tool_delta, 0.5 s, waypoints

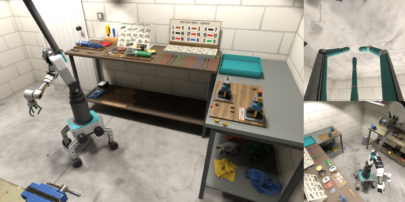R -1236 1204 1657, -25 94 23, -92 -16 -37, 37, tips 0 -25 200, 21 12 200, -21 13 199. Base. Camera 1658, -1 54 84, 100 2 0

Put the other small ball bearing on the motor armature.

R545487595500503499499t500500500i500500500m500500500 B500500500
